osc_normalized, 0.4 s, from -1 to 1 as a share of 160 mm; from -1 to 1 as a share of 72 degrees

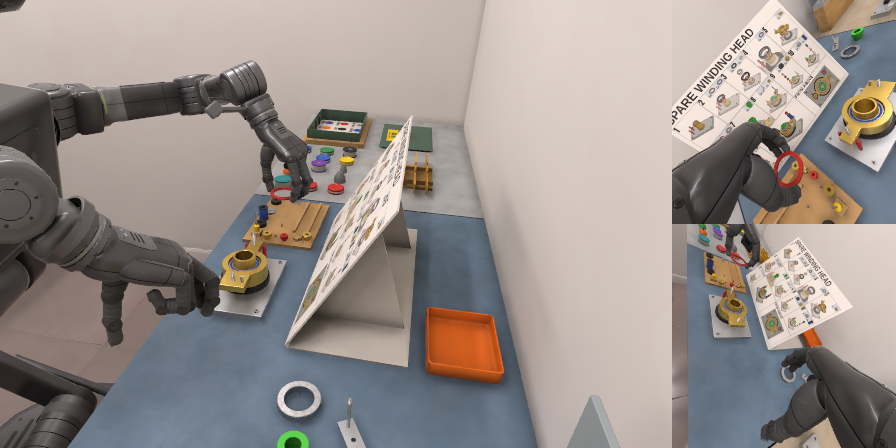R 430 -288 162, 0 0 -100, 82 57 0, 87, tips 15 -4 124, 24 98 126, 6 98 126, -10 40 66, -21 39 60. L 533 140 123, 0 1 -100, -84 54 0, 48, tips 15 -14 124, 24 -77 126, 6 -78 125, -10 -43 56, -22 -42 51. Base. Camera 619 -703 533, 2 87 -50, 100 -1 3

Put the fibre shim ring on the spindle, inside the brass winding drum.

[0.000, -0.002, -0.001, 0.000, 0.000, 0.000, -0.81, 0.000, 0.000, 0.000, 0.000, 0.000, 0.000, 0.000, 0.000, 0.000, 0.000, 0.000, 0.000, 0.000, 0.000, 0.000, -0.170, -0.477, -0.009, 0.000, 0.003, -0.176, 0.30, 0.000, 0.000, 0.000, 0.000, 0.000, 0.000, 0.000, 0.000, 0.000, 0.000, 0.000, 0.000, 0.000, 0.000, 0.000, 0.000, 0.000, 0.000]
